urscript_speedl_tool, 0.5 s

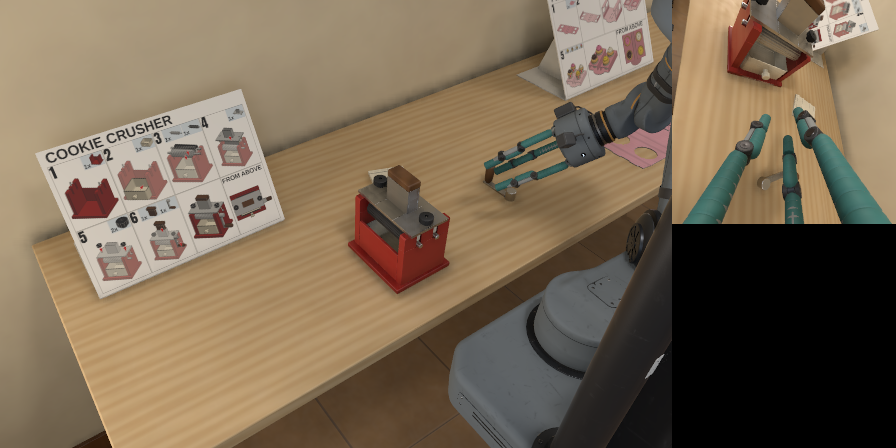R 328 724 960, -78 61 16, -61 -79 2, 43. Base. Camera 872, -1 67 74, 100 1 0

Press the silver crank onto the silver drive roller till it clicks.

speedl(in_tool([-0.103, -0.206, -0.036, -0.27, -0.49, 0.42]), a=5)
rq_move(170)
set_base([0.000, 0.000, 0.000])
